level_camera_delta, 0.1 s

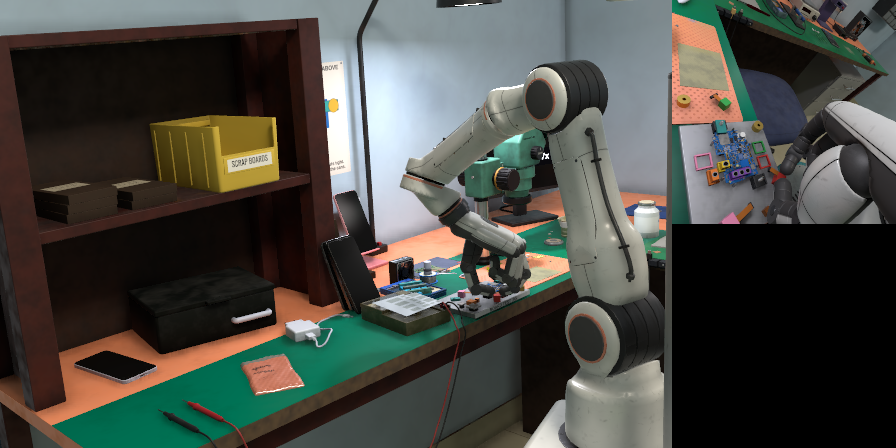R 287 540 1577, 0 100 0, 100 0 -7, 0, tips 24 52 155, 26 81 157, 9 64 89, -14 61 80, -31 59 72. Camera 560, -2 22 97, 100 8 0

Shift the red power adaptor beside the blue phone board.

R500500500500500500501t500498500i500501500m500500500r500500500l501500501
